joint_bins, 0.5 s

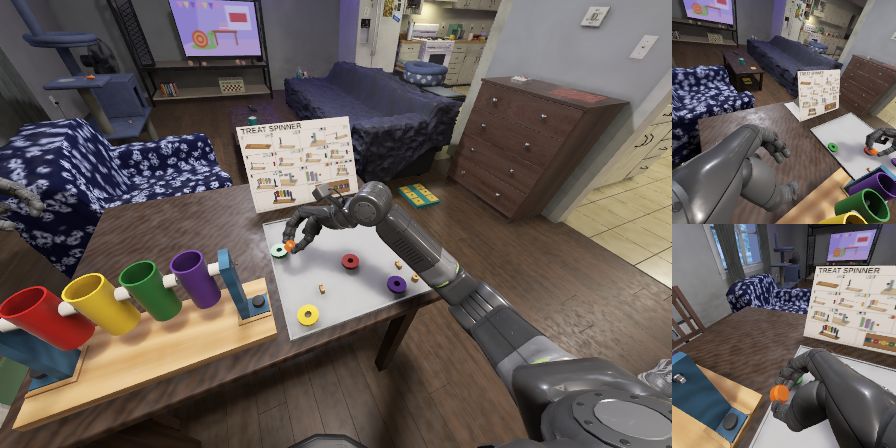R joints 44 33 -28 108 59 -72 47, 522 -91 158, -10 62 -78, 99 13 -2, 19, tips 15 30 124, 24 63 125, 6 65 125, -10 42 56, -22 42 51. L joints 83 48 -41 53 104 -90 8, 590 335 307, -27 -67 -69, -96 26 11, 34, tips 15 -23 124, 23 -72 125, 6 -72 125, -10 -40 66, -21 -39 59. Torso joints 235. Base. Head -21 37. Camera 123 -31 579, 68 -29 -67, -36 -93 4

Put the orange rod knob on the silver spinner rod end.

84 133 168 151 164 158 150 12 128 128 128 128 128 128 128 128 128 128 128 128 128 128 128 98 147 140 123 159 134 161 100 128 128 128 128 128 128 128 128 128 128 128 128 128 128 128 128 128 128 128 128 128
